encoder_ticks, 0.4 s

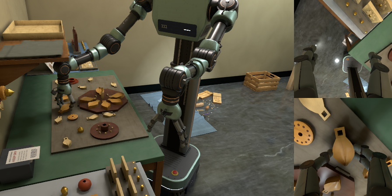R joints 33 21 45 18 -79 72, 554 -443 36, 0 0 -100, 5 -100 0, 46, tips 0 -32 145, 12 32 146, -12 31 146. L joints 50 0 48 0 -98 90, 656 237 191, 0 0 -100, 0 -100 0, 126, tips 0 75 145, 12 -74 147, -12 -74 147. Torso joints 802. Base. Camera 1312 516 720, -77 -44 -47, -52 85 5
2422,2289,2555,2251,1145,2866,46,0,-32,145,12,32,146,-12,31,146,2622,2048,2594,2047,929,3073,126,0,75,145,12,-74,147,-12,-74,147,802,0,0,2048

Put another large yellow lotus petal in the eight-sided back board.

2257,2351,2841,2333,1028,2674,31,0,-14,140,12,17,143,-12,18,143,2620,2047,2597,2047,928,3073,126,0,75,145,12,-74,147,-12,-74,147,802,0,0,2048
